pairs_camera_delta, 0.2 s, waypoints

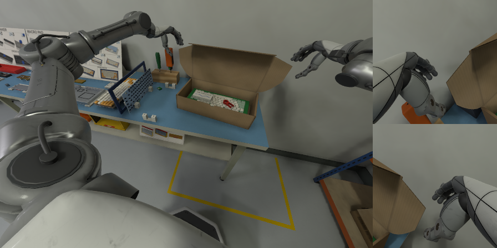R 474 -246 532, -14 23 96, 12 -96 25, 70, tips 12 8 134, 25 94 135, 7 94 135, -11 95 131. L -58 -427 699, 45 43 78, -59 80 -10, 69, tips 12 -8 134, 25 -94 136, 6 -93 135, -12 -95 131. Base. Camera 481, 0 -67 -74

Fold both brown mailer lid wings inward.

R: position x=+4 y=-12 z=+35 rotation rx=+1.9 ry=+3.6 rz=-1.3 grip=+1 thumb thumb_x=+0 thumb_y=+0 thumb_z=+0 index index_x=+0 index_y=+0 index_z=+0 middle middle_x=+0 middle_y=+0 middle_z=+0 ring ring_x=+0 ring_y=-1 ring_z=+0 | L: position x=+22 y=-5 z=+29 rotation rx=+3.9 ry=-1.4 rz=-0.8 grip=-1 thumb thumb_x=+0 thumb_y=+1 thumb_z=+0 index index_x=+0 index_y=+0 index_z=+0 middle middle_x=+0 middle_y=+0 middle_z=+0 ring ring_x=+0 ring_y=+0 ring_z=+0 | base forward=+0 left=+0 turn_left=+0.0
